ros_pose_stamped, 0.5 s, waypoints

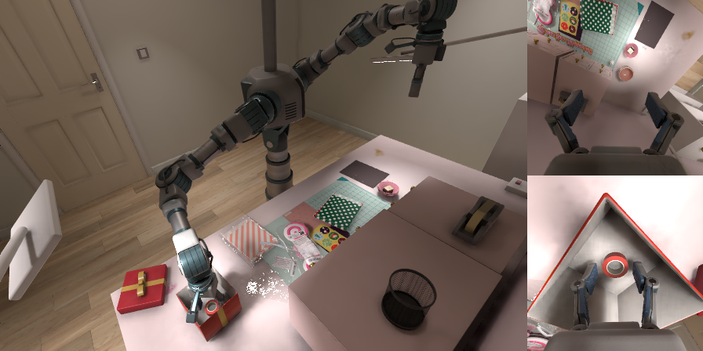R 130 -719 37, -1 -1 -100, -90 -45 1, 58. L 518 -51 501, 0 0 -100, 0 100 0, 96. Base. Camera 529 -957 817, -44 67 -60, 87 49 -9
right_pose: {position: {x: 0.1299, y: -0.7185, z: 0.0374}, orientation: {x: 0.850, y: -0.526, z: -0.001, w: 0.007}}
right_gripper: {position: 0.0579}
left_pose: {position: {x: 0.5184, y: -0.0513, z: 0.5006}, orientation: {x: 0.000, y: -1.000, z: -0.001, w: 0.000}}
left_gripper: {position: 0.0960}
base: {forward: 0.0000, left: 0.0000, turn_left: 0.000}

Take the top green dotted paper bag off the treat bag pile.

right_pose: {position: {x: 0.1338, y: -0.7107, z: 0.1275}, orientation: {x: 0.855, y: -0.519, z: -0.001, w: 0.007}}
left_pose: {position: {x: 0.5199, y: -0.0514, z: 0.5873}, orientation: {x: 0.000, y: -1.000, z: -0.001, w: 0.001}}
base: {forward: 0.0000, left: 0.0002, turn_left: 0.000}
